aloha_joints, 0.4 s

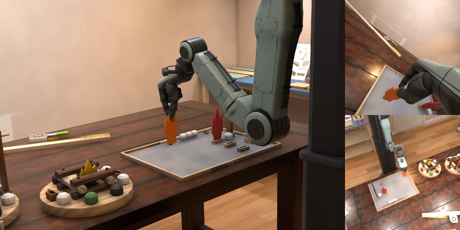R joints 3 -1 131 -8 -90 7, 535 -36 1111, 6 -3 -100, 97 -24 7, 0, tips 19 45 148, 22 66 150, 8 54 75, -13 51 68. Torso joints 831. Base. Camera -618 1059 1504, 70 -67 -25, -70 -71 -5
[0.057, -0.010, 2.290, -0.134, -1.576, 0.127, 0.00, 0.019, 0.045, 0.148, 0.022, 0.066, 0.150, 0.008, 0.054, 0.075, -0.013, 0.051, 0.068, 0.831, 0.000, 0.000, 0.000]

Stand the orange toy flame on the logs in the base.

[-0.229, 0.047, 2.256, -0.307, -1.644, 0.334, 0.00, 0.021, 0.062, 0.142, 0.025, 0.050, 0.143, 0.008, 0.054, 0.075, -0.013, 0.051, 0.068, 0.831, 0.000, 0.000, 0.000]
